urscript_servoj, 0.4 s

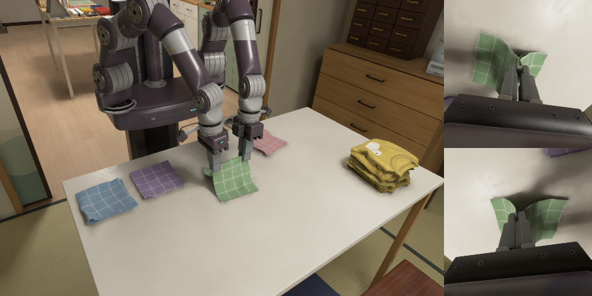R joints -21 22 26 92 5 34 -73, 452 -23 869, 7 8 -99, -100 0 -7, 5. L joints -13 26 12 107 8 28 -84, 451 87 870, 10 -9 -99, 100 1 10, 10. Torso joints 626. Base. Camera 1063 -414 1420, -69 47 -56, 54 84 4
servoj([-0.3739, 0.3816, 0.4616, 1.5978, 0.0904, 0.6011, -1.2672]) # right
rq_move(243) # right
servoj([-0.2203, 0.4563, 0.2104, 1.8724, 0.1335, 0.4918, -1.4611]) # left
rq_move(229) # left
set_torso([0.626])
set_base([0.000, 0.000, 0.0000])

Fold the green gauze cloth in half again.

servoj([-0.3751, 0.3030, 0.4113, 1.6023, 0.0510, 0.6698, -1.2343]) # right
rq_move(238) # right
servoj([-0.2229, 0.3693, 0.1624, 1.8736, 0.0916, 0.5670, -1.4194]) # left
rq_move(241) # left
set_base([0.000, 0.000, -0.0001])
